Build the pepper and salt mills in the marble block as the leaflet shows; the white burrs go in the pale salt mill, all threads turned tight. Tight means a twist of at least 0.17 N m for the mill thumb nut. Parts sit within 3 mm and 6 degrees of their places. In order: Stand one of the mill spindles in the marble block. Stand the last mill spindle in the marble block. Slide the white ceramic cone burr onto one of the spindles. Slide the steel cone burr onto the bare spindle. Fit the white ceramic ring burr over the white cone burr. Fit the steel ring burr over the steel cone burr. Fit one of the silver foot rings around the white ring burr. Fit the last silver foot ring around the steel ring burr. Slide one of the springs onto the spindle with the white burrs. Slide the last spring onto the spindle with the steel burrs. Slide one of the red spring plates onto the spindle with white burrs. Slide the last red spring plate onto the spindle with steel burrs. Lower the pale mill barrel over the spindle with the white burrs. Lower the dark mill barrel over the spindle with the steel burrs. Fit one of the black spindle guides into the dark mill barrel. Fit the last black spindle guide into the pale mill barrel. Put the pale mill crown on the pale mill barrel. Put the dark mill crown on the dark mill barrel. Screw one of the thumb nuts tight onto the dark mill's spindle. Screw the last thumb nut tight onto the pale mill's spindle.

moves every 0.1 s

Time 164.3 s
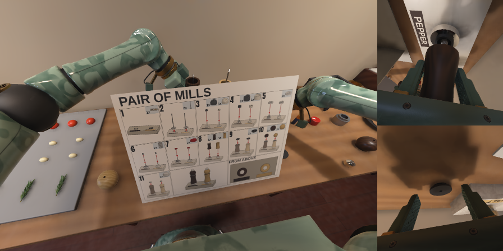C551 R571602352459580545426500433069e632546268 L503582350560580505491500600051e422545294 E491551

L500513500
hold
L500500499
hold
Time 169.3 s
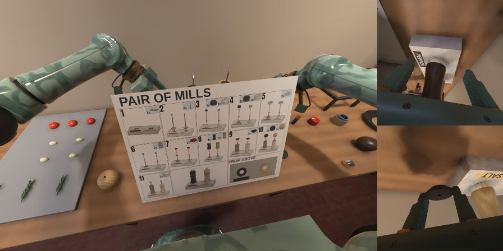C551 R566591358459580545426500433040e629547274 L477585348560580505491500600081e403547286 E491551

R500497499 L500497499
R500491499e500494499 L500491499e503498498
R500483499e499489498 L500483499e506495496
R500476498e498486498 L500476498501500500500e508489496
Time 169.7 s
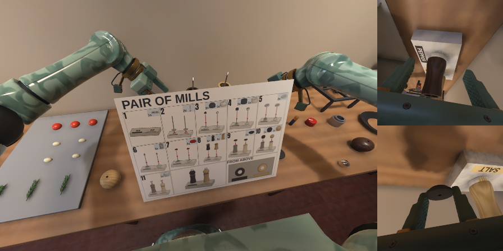C551 R566590360459580545426500432040e629549275 L477584350560580506491500600081e404550287 E491551

R500472498e498485498 L500473499e508486496
R500475500e498485499 L500476500e509485497
R500479500e497485499 L500479500e508484497
R500480500e498484498 L500480500e508483496
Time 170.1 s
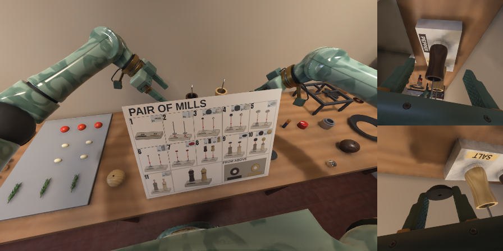C551 R565588363459580545426500433040e627551278 L476582354560580506491499600081e407553289 E491551

R499479500501500500500e497483499 L501479499e508482496
R500478499e497483499 L500478499e508482496
R500478499e497483499 L500478500e508482497
R500480500e497484500 L500480500e509484497
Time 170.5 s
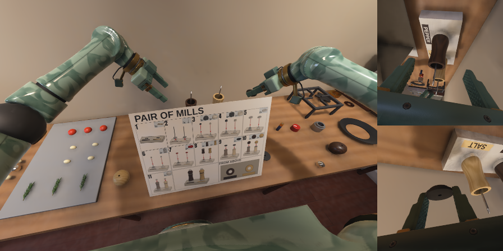C551 R564589367459579545426500432040e625554281 L476583357560580506491499600081e410554291 E491551

R500485500499500500500e496486500 L500485500e509486497
R500491500e497491500 L500492500499500500500e508492497
R500498500e498498500 L500498500e505499499
hold
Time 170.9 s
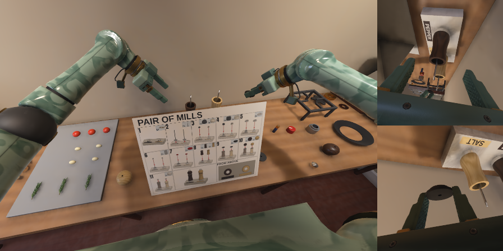C551 R564592369459580544426500433040e623555283 L475586359560580505491500600081e413556292 E491551

L500499500
hold
hold
Re501496500
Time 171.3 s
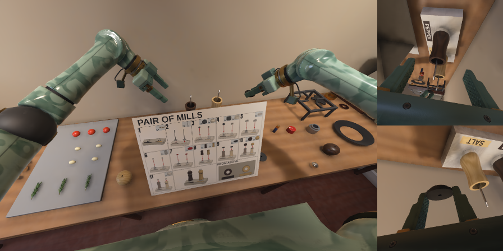C551 R564591369459580544426500433040e624555283 L475585359560580505491500600081e413556292 E491551

Re502489501
Re504484499
Re503484500
Re502484501
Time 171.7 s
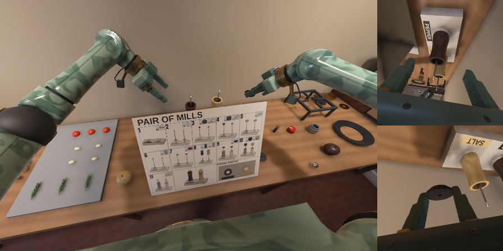C551 R564591369459580544426500432040e625549283 L475585359560580505491500600081e413556292 E491551

Re502485500
Re500486502
Re501486500
Re501486500
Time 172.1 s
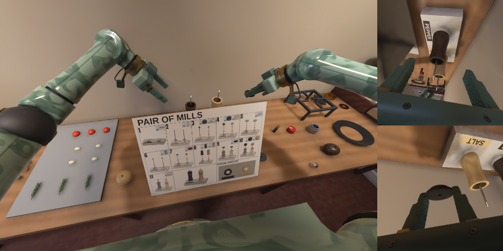C551 R564591369459580544426500432040e625543283 L475585359560580505491500600081e413556292 E491551

Re500487501
Re499487502
hold
Re500494500
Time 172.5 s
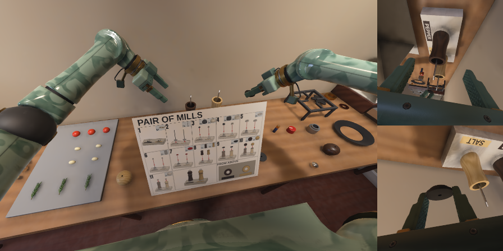C551 R564591369459580544426500432040e625538284 L475585359560580505491500600081e413556292 E491551

hold
hold
hold
L499500499
R495496498500498500500 L495501496500499500500
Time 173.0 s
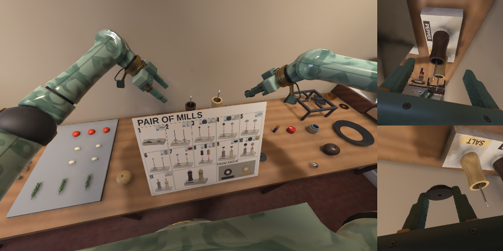C551 R564591368459580544426500432040e625538284 L475585359560580505491500600081e413556291 E491551

R487491496500495500500 L489503492500498500500
R474485492500491499500 L480506486500497500500
R463479489500487499500 L471510480500496500500
R456476488500485500500 L464512475500495500500
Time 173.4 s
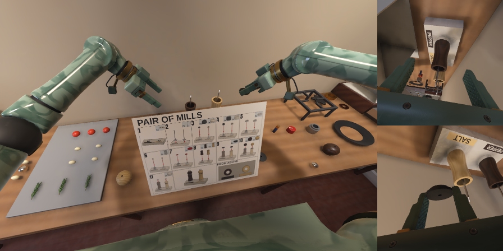C551 R554586366454580539436500424040e623536287 L467588353560580508487500599081e403560286 E491551

R451477487500484500500 L462514471500494500500
R449481489500483500500e480489523 L462515469500494500500
R447486492500483500500 L463515468500494500500
R446492495500484500500 L467515465499494499500
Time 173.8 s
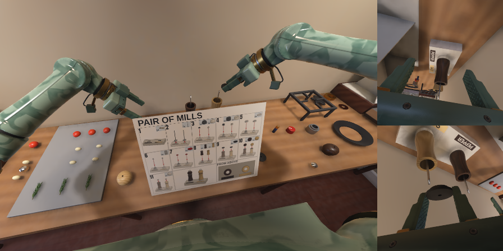C551 R532578361446580526457500410040e614533297 L451595340558580515477499597081e386566270 E491551

R446499497500484500500 L470517463499494499500
R447503499501485500500 L474518460499493500500
R449505500501486501500e462502526 L478518458500493500500
R458505500500489501500 L482518456500494500500
